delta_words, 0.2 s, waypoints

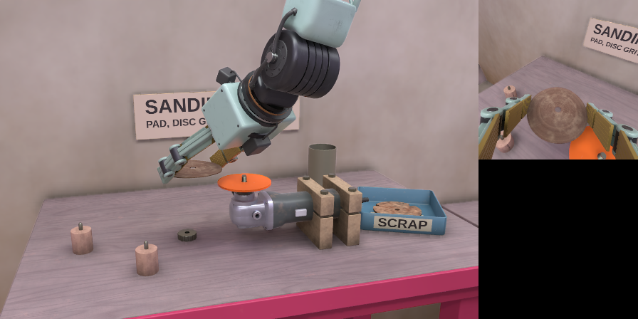R -91 266 903, -52 61 59, 76 1 65, 112. Camera 437, 0 27 96, 100 1 0

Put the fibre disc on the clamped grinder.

R right 51 up 5 away 5 cw 1 tipright 1 close 2
